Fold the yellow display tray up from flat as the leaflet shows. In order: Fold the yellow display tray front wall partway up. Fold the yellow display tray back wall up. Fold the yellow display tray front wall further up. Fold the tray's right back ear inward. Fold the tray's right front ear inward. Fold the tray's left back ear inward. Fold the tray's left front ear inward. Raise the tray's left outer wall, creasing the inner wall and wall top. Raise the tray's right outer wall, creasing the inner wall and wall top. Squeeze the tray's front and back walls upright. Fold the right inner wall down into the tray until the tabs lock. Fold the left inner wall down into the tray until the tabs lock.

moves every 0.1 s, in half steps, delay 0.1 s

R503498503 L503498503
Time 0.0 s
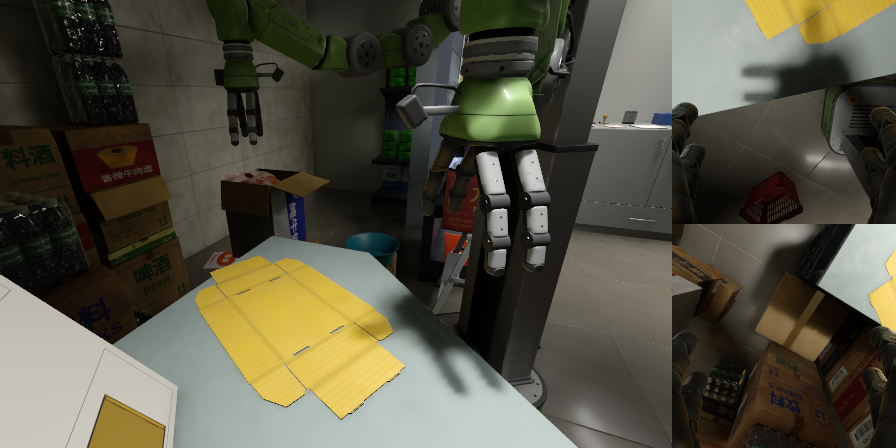C522 R452519435500600500511500401126t518426647i518574647m482574647r482426647e516477473 L537534329500600500489500599126t518574647i518426647m482426647r482574647e579493390

hold
hold
hold
hold
hold
hold
hold
L501498501
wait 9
R505500506500496500500 L496500511
R521514521501480501500t500506500i500494500m500494500r500506500 L474506549e499520523
R536528538500464503500t500512500i500489500m500489500r500511500 L450514595
R545538548501454501500t500511500i500489500m500489500r500511500 L437518619
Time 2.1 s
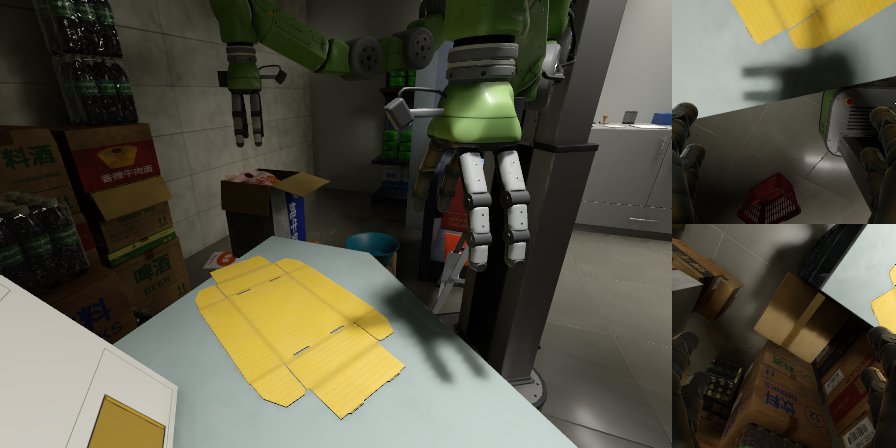C522 R454521437499600501520501402124t518430647i518570647m482570647r482430647e518479473 L533535335500600500489500599126t518574647i518426647m482426647r482574647e579494392

R545538551503452503500t500509499i500489499m500489499r500510499 L434518625
R547540550503450503500t500506500i500489500m500489500r500511500 L433518623
R545540545504450502500t500505500i500489500m500489500r500511500e549540534 L433520618
R545540545504452502500t500506500i500488500m500488500r500512500e549534534 L451516586501502501500
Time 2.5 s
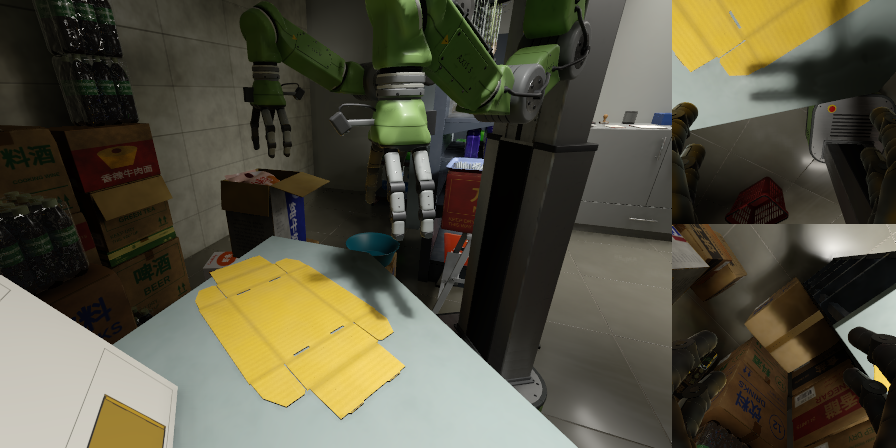C522 R463529447496600501552502415098t518442647i518556647m482556647r482444647e528491480 L519539361501600499489501599126t518574647i518426647m482426647r482574647e579501402

R541538544504454502500t500507500i500489498m500489498r500511498e546532531 L478508541
R528524529503470500500t500508499i500489493m500489493r500511493e529522520 L495500510
Rt500508500i500488487m500488487r500512488e507506505
Rt500508498i500488486m500488486r500513486
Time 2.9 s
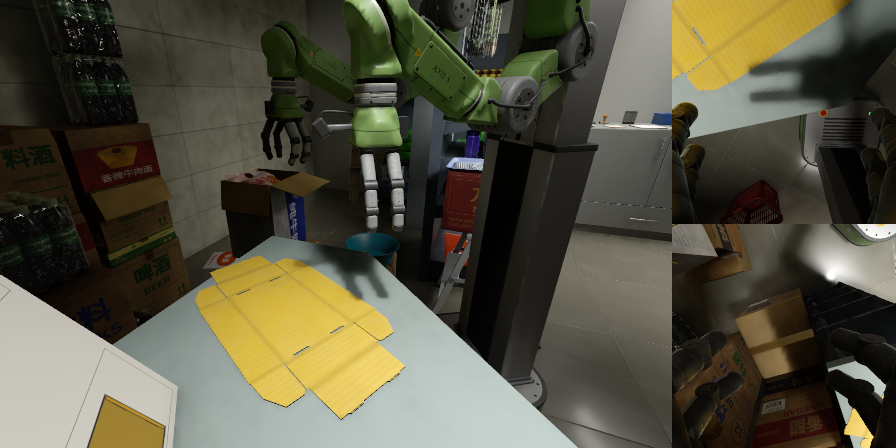C522 R470535453495600501572505431074t518451646i518541643m482541643r482459643e537498487 L515540369500600499490501599126t518574647i518426647m482426647r482574647e578505404

R501500501t500509494i500496493m500496493r500504493
Rt500509491i500496496m500496496r500504495
Rt500510488i500498498m500498498
Rt500510494i500496498m500496498r500504498 L504496504
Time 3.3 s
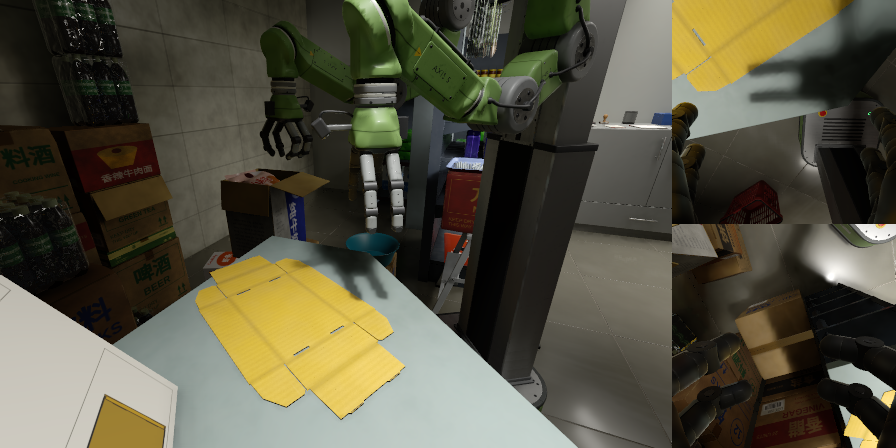C522 R469535453495600502572505431054t518462639i518532632m482532632r482468632e537498487 L514541368500600500490500599126t518574647i518426647m482426647r482574647e578505404

R504498504t500510500i500487495m500487495r500512495
Rt500498502i500500499m500500499r500500499
R503498503t500499496i500503501m500503501r500497501
Rt500498495
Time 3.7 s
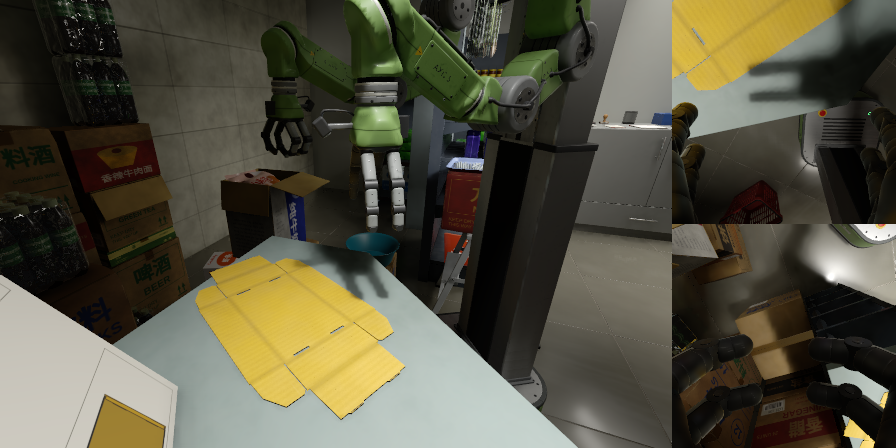C522 R470535454495600502572505431040t518469636i518525629m482525629r482474629e537498487 L515540369500600500490500599126t518574647i518426647m482426647r482574647e578505404

Rt500501495r500497501
R507502507499494501500i500501500m500501500 L493500517500518500500
R515510516499486501500 L479504543500552500500
R521516524501480501500 L466508565500578500500
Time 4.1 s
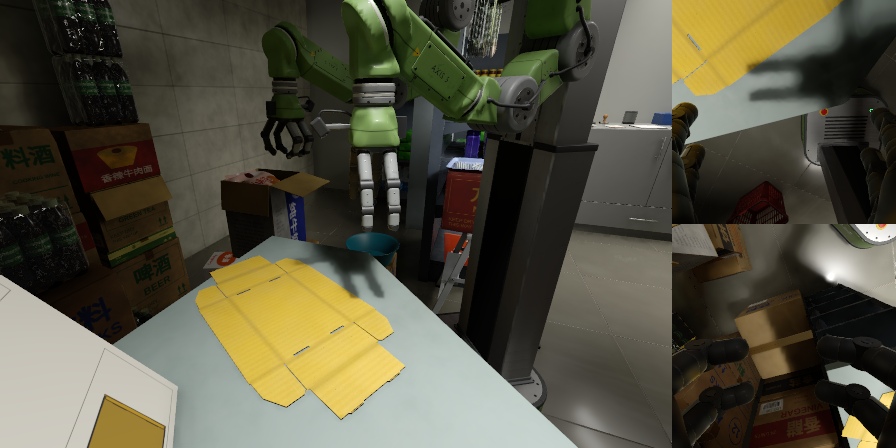C522 R470536454495600501574505433045t518469630i518530631m482530631r482470631e538499487 L513541371500600500499500600126t518574647i518426647m482426647r482574647e578505404

R524518524501476501500 L463510573500588500500
R523518523501476501500 L463510573501586501500
R523520523501476501500 L462510571501586501500
R521520524501476501500 L462512571501588501500
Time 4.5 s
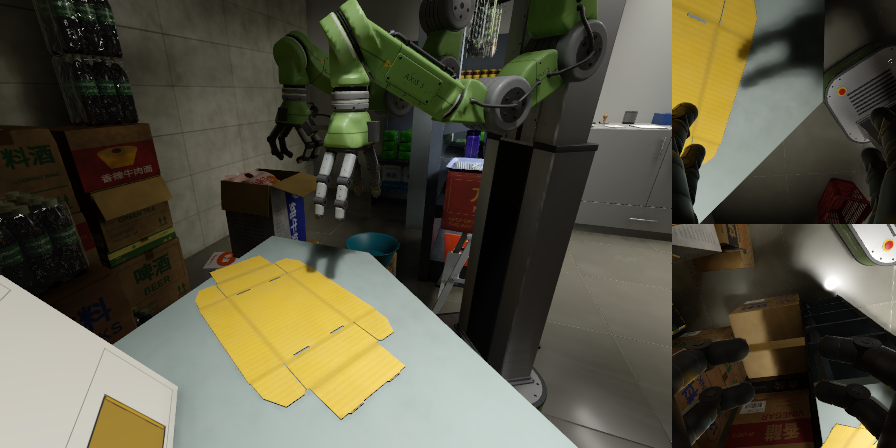C522 R475540459493600501584506446045t518469630i518530631m482530631r482469631e543502491 L506543385500600500557500582126t518574647i518426647m482426647r482574647e576505407

R521520524501476501500 L462512569501588501500
R523518523501476501500 L462510569501586501500
R523518523501476501500 L463508570501586501500
R524520524501476501500 L462510571501586501500
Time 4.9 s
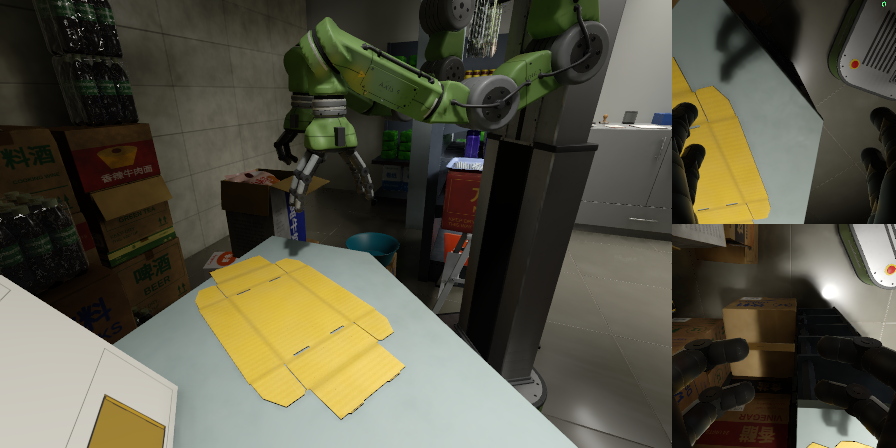C522 R479544463492600501592508462045t518469630i518530631m482530631r482469631e549506494 L497546399500600500594500533126t518574647i518426647m482426647r482574647e571504409

R523520523501476501500 L462510571501586501500
R523518523503476500500 L463510570501586501500
R521518524501476501500 L462510569501586501500
R523520523500476500500 L462510569501586501500
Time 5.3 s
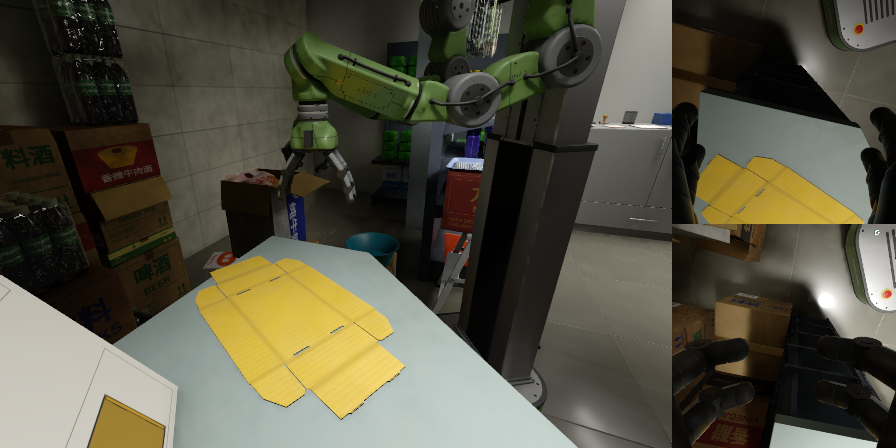C522 R483548468491600500597509478045t518469630i518530631m482530631r482469631e555509498 L489548414501600500596499471126t518574647i518426647m482426647r482574647e565503413

R523520523501476501500 L462510569501586501500
R523518523501476501500 L463510570500588503500
R523518523501476501500 L462510569500588503500
R523518523501476501500 L462510569501586501500
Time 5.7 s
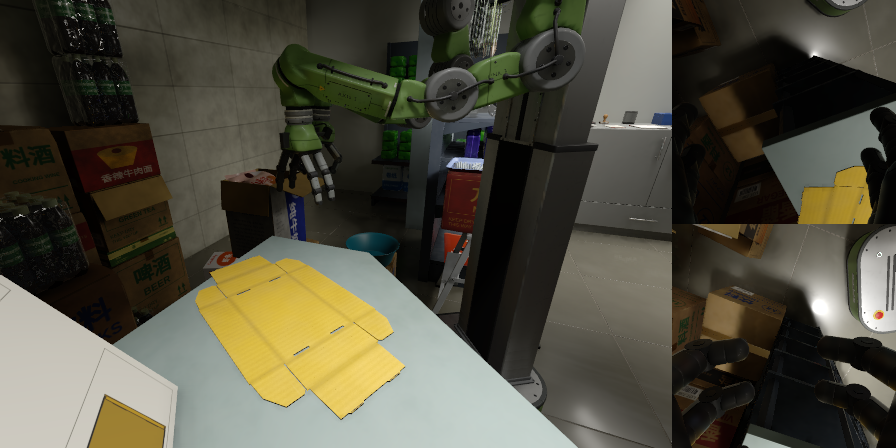C522 R488552472490599499599510496045t518469630i518530631m482530631r482469631e561512502 L481551429501600500560499420126t518574647i518426647m482426647r482574647e557501417

R523518523501476501500 L462510569501586501500
R517516517501482501500 L471506552501568501500
L486502526501534501500
R504502502
